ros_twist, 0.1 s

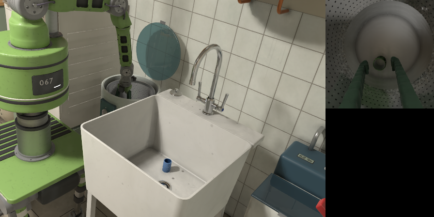R 91 549 71, -12 6 -99, 95 30 -10, 81. Camera 1310 -669 1103, -52 70 -49, 75 65 13

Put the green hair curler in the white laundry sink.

twist: {linear: {x: -0.003, y: 0.002, z: -0.083}, angular: {x: -0.03, y: 0.01, z: 0.06}}
gripper: {position: 0.041}
